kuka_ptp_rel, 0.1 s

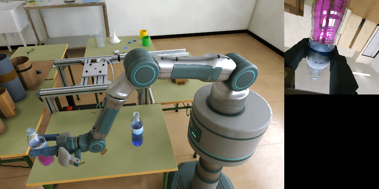R joints -8 72 82 3 -64 -2, 876 104 205, 100 9 0, -9 100 0, 56. Torso joints 270. Camera 494 631 863, -9 -78 -62, -99 13 -2

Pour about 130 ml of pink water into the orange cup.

PTP_REL {A1 0.36, A2 -0.68, A3 1.02, A4 -0.41, A5 -0.34, A6 0.19}
GRIP(47.7)
